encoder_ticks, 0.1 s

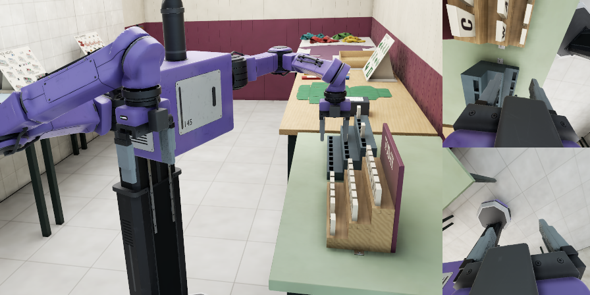R joints 79 99 131 124 -9 -149 91, 327 -408 330, 0 0 -100, 0 -100 0, 94. L joints 93 92 87 128 -55 -109 4, 379 367 166, 1 0 -100, -92 -39 -1, 61. Torso joints 741. Base. Camera 908 -959 648, -56 75 -34, 81 58 -4
2942,3175,3541,3463,1941,352,3084,94,3107,3098,3038,3504,1418,806,2094,61,741,0,0,2048

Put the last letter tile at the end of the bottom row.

2941,3175,3541,3463,1940,352,3084,94,3117,3142,3043,3501,1438,780,2061,61,741,0,0,2048
